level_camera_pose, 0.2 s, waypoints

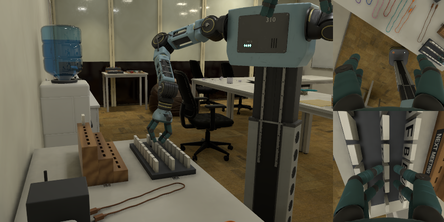R -37 383 1237, -21 98 -8, -92 -22 -32, 19, tips 19 -18 131, 19 18 131, -19 18 131, -19 -18 131. L 296 -93 711, 0 100 0, -77 0 64, 112, tips 19 66 131, 19 -66 131, -19 -66 131, -19 66 131. Base. Camera 468, 0 20 98, 100 -1 0
R491596559479598492408478468019t500500500i500500500m500500500r500500500 L574477428500600500423500564112t500500500i500500500m500500500r500500500 B500500500

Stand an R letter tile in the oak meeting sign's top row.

R491600560479597492408478468018t500502500i500498500m500499500r500501500
